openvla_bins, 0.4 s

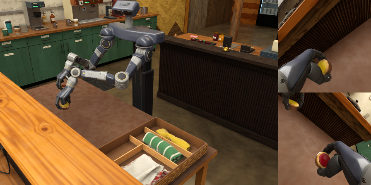R -574 -41 1923, 0 90 44, -71 31 -63, 50, tips 15 9 124, 23 74 125, 6 74 125, -10 41 60, -21 40 55. L -500 88 1668, 0 90 44, 71 -31 63, 47, tips 15 -15 124, 23 -76 125, 6 -78 125, -10 -41 61, -21 -41 55. Base. Camera 964, 0 -90 -44

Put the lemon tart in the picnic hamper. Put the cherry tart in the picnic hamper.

128 128 128 128 128 128 95 128 128 128 128 128 128 128 128 128 128 128 128 128 128 128 128 128 128 128 128 128 86 128 128 128 128 128 128 128 128 128 128 128 128 128 128 128 128 226 128
